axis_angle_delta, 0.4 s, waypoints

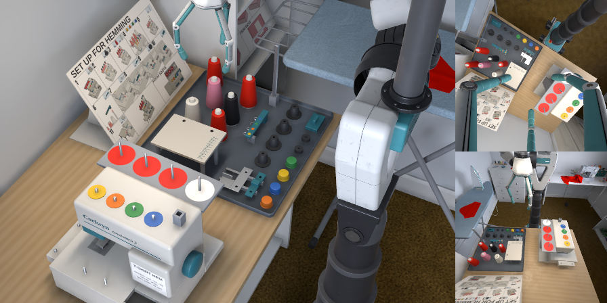R 434 -127 1252, 0 0 -100, 0 100 0, 103, tips 0 -57 200, 51 29 200, -50 29 200. Base. Camera -170 965 2243, 32 -61 -72, -89 -46 0

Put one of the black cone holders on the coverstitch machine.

position: -3.0 -4.9 -10.6; rotation: 0.40 0.83 0.40 0.1; gripper: 6.7; thumb: 0.0 2.0 0.0; index: -1.7 -1.0 0.0; middle: 1.6 -1.0 0.0
base: 0.0 0.0 0.0
